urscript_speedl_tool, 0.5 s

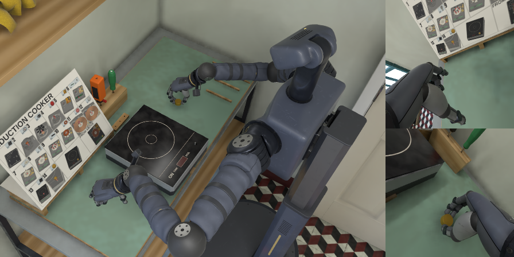R 50 1383 1221, 1 100 0, -98 1 22, 23, tips 15 27 124, 23 64 125, 6 65 125, -10 43 56, -22 42 50. L -181 1290 685, 0 100 0, 99 0 -14, 71, tips 15 12 123, 16 -104 124, 6 -44 74, -10 -40 66, -21 -39 59. Base. Camera 2253, 7 79 61, 100 -8 0

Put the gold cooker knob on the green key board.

speedl(in_tool([0.088, -0.049, -0.140, -0.01, 0.00, -0.20]), a=5) # right
rq_move(234) # right
set_thumb([-0.002, 0.007, -0.004]) # right
set_index([0.000, -0.003, -0.001]) # right
set_middle([0.000, -0.003, 0.000]) # right
set_ring([0.000, 0.000, 0.000]) # right
set_little([0.000, 0.000, 0.000]) # right
speedl(in_tool([0.000, 0.000, 0.000, 0.00, 0.00, 0.00]), a=5) # left
rq_move(66) # left
set_thumb([0.000, 0.000, 0.000]) # left
set_index([0.000, 0.000, 0.000]) # left
set_middle([0.000, 0.000, 0.000]) # left
set_ring([0.000, 0.000, 0.000]) # left
set_little([0.000, 0.000, 0.000]) # left
set_base([0.000, 0.000, 0.000])
